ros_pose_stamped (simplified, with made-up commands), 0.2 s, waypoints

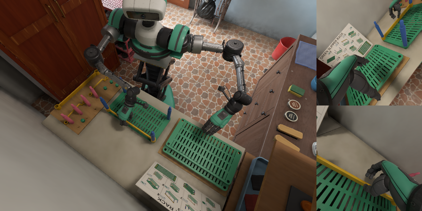R 556 75 906, 3 0 -100, 97 -23 3, 22, tips 15 28 125, 24 65 125, 7 65 125, -10 40 65, -22 39 58. L 418 541 1015, 0 0 -100, -87 50 0, 96, tips 15 12 123, 21 -106 124, 4 -106 125, -13 -107 122, -28 -104 102. Base. Camera 815 385 1820, -43 -17 -89, -39 92 1
right_pose: {position: {x: 0.5555, y: 0.0754, z: 0.9064}, orientation: {x: 0.785, y: 0.619, z: 0.014, w: 0.009}}
right_gripper: {position: 0.0218}
right_thumb: {thumb_x: 0.0148, thumb_y: 0.0281, thumb_z: 0.1245}
right_index: {index_x: 0.0239, index_y: 0.0651, index_z: 0.1254}
right_middle: {middle_x: 0.0068, middle_y: 0.0649, middle_z: 0.1250}
right_ring: {ring_x: -0.0097, ring_y: 0.0396, ring_z: 0.0650}
right_little: {little_x: -0.0218, little_y: 0.0393, little_z: 0.0579}
left_pose: {position: {x: 0.4183, y: 0.5410, z: 1.0151}, orientation: {x: 0.500, y: -0.866, z: 0.000, w: 0.001}}
left_gripper: {position: 0.0960}
left_thumb: {thumb_x: 0.0151, thumb_y: 0.0120, thumb_z: 0.1231}
left_index: {index_x: 0.0211, index_y: -0.1057, index_z: 0.1242}
left_middle: {middle_x: 0.0040, middle_y: -0.1062, middle_z: 0.1253}
left_ring: {ring_x: -0.0125, ring_y: -0.1069, ring_z: 0.1215}
left_little: {little_x: -0.0281, little_y: -0.1044, little_z: 0.1022}
base: {forward: 0.0000, left: 0.0000, turn_left: 0.000}

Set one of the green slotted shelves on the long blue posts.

right_pose: {position: {x: 0.5558, y: 0.0751, z: 0.9453}, orientation: {x: 0.785, y: 0.619, z: 0.012, w: 0.009}}
right_gripper: {position: 0.0220}
right_thumb: {thumb_x: 0.0149, thumb_y: 0.0280, thumb_z: 0.1244}
right_index: {index_x: 0.0239, index_y: 0.0651, index_z: 0.1253}
right_middle: {middle_x: 0.0068, middle_y: 0.0650, middle_z: 0.1250}
right_ring: {ring_x: -0.0097, ring_y: 0.0398, ring_z: 0.0651}
right_little: {little_x: -0.0217, little_y: 0.0393, little_z: 0.0586}
left_pose: {position: {x: 0.4183, y: 0.5410, z: 1.0153}, orientation: {x: 0.500, y: -0.866, z: 0.000, w: 0.000}}
base: {forward: 0.0000, left: -0.0001, turn_left: 0.000}
